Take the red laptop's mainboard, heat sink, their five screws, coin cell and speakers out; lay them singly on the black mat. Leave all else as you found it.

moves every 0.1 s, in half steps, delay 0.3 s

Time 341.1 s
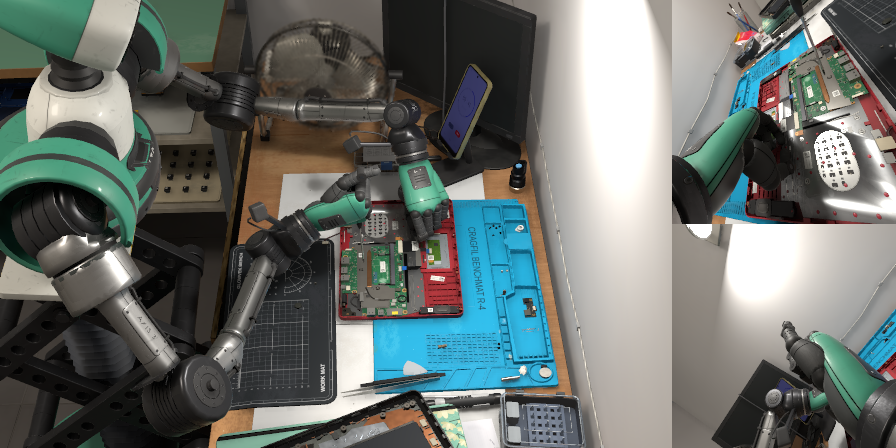C543 R496755560546463581583485446000t554600577i523546556m505545553r487542546l471540543e431771457 L517810571501600499473502596001t518465607i518442608m506457574r490460566l478461560e435768624

R518502478502590502500e501504635
R512502479502580502500e520484615
R506502483500568502500e537470587
R503500488500550502500e538468559
R501500492500532502500e524478538
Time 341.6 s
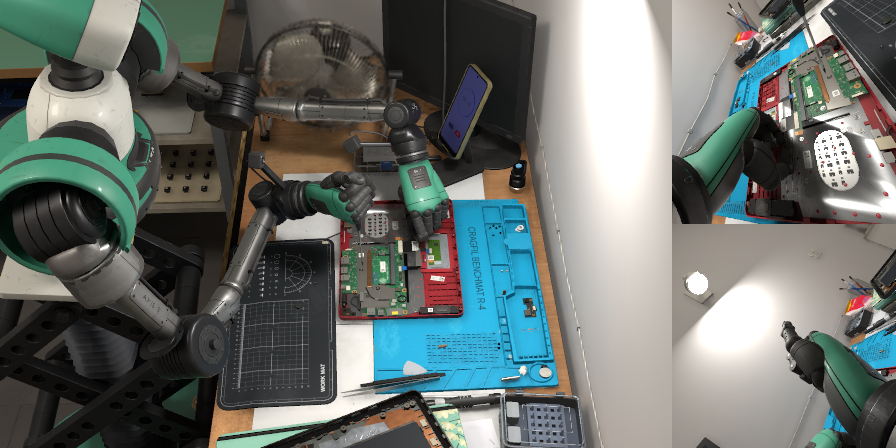C543 R503756552591464518514486402000t554600577i523546556m505545553r487542546l471540543e428779494 L517810571501600499473502596001t518465607i518441608m506457574r490460566l478461560e435768624

R502500496502510502500e511490511 Li499498502
R502502502502496500500
R500504504500488500500m500502499e510498481
R500506504500486500500
R500504502500490500500
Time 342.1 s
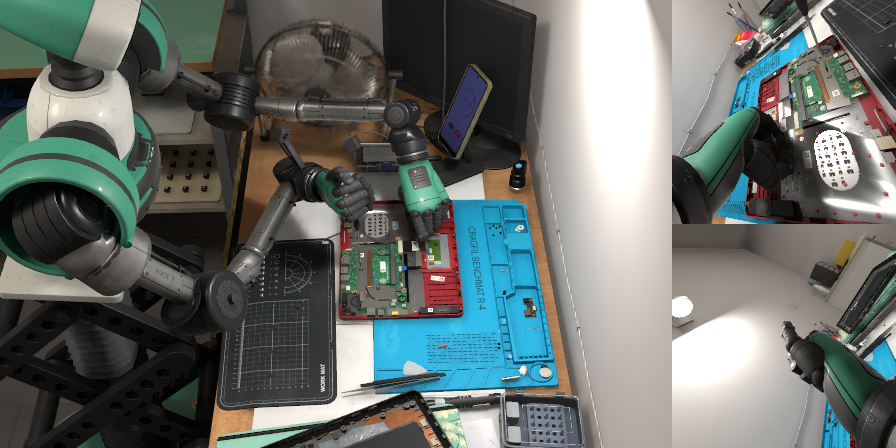C543 R504756549593464491485486402000t554600577i523546556m505545553r487542546l471540543e434775502 L517810571501600499473502596001t518465607i518441608m506457574r490460566l478461560e435768624

hold
R500500502
hold
hold
R500502502500496500500e509496493
